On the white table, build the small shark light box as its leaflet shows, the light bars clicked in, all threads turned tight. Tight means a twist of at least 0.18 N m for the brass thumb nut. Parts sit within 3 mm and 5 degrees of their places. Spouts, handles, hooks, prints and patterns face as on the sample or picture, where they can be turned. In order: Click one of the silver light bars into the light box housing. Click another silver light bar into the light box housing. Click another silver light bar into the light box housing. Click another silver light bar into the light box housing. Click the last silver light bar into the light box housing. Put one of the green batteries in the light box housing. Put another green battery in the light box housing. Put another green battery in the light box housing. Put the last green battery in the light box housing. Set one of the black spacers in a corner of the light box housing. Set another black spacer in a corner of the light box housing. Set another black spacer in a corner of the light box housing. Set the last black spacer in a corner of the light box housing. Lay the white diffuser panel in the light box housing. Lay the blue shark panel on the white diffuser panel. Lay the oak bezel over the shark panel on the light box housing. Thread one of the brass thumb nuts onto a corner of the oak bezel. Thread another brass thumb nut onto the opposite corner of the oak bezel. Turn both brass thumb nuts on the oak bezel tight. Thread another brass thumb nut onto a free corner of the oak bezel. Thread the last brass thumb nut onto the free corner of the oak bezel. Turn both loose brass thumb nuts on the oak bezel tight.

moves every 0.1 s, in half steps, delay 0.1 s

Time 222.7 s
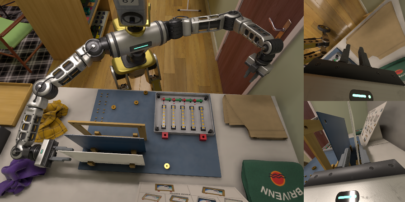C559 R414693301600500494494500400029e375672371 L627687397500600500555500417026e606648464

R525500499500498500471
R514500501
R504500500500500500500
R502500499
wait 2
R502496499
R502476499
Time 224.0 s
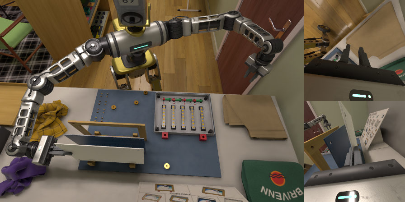C559 R418680300600504495495500400003e371667374 L627687397500600500555500417026e606648464

R501396502
R500380500
R500370500e500470496
R503370501
R505370501
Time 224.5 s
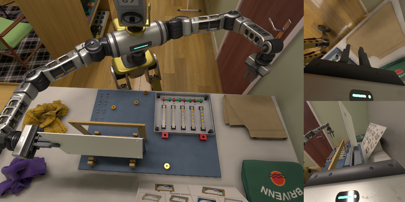C559 R419647301600504495495500400003e371658374 L627687397500600500555500417026e606648464

R510374506500500493500
R528394521509500492500
R549422536521500492500
R568464549536500491500
R579498556547500493500
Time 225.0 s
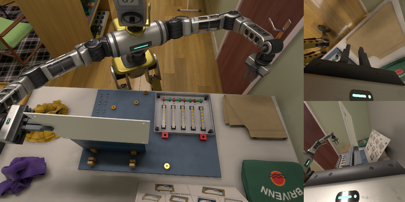C559 R429624307600503494494516401003e370654376 L627687397500600500555500417026e606648464

R590526563553500495500
R595536567551500496500
R596542569550500494500
R594542570550500494500
R596544569551500496500
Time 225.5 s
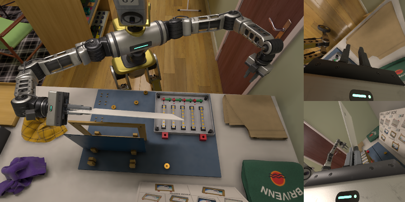C559 R451633323600505494492555417003e364656384 L627687397500600500555500417026e606648464

R595544567551500496500
R596542569553500495500
R597540566552502493500
R598542568551500496500
R597542566551500496500e525496460 Le498500501
